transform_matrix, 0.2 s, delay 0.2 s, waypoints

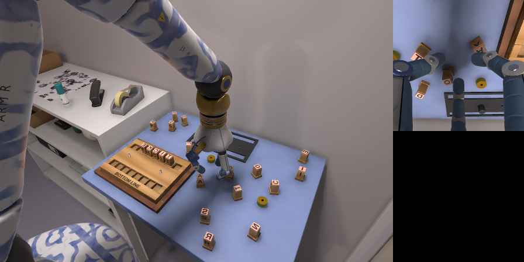R 481 -41 76, -1 1 -100, 45 89 0, 41, tips 0 -29 147, 25 14 147, -25 14 147. Base. Camera 131 -263 510, 64 49 -60, 57 -82 -6
matrix: -0.891 0.455 -0.010 0.481 0.455 0.891 0.007 -0.041 0.012 0.002 -1.000 0.076; gripper: 0.041; thumb: 0.000 -0.029 0.147; index: 0.025 0.014 0.147; middle: -0.025 0.014 0.147
base: 0.000 0.000 0.000

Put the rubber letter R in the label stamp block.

matrix: -0.771 0.637 -0.006 0.486 0.637 0.771 0.000 -0.108 0.004 -0.004 -1.000 0.061; gripper: 0.042; thumb: 0.000 -0.028 0.146; index: 0.025 0.014 0.146; middle: -0.025 0.015 0.147
base: 0.000 0.000 0.001
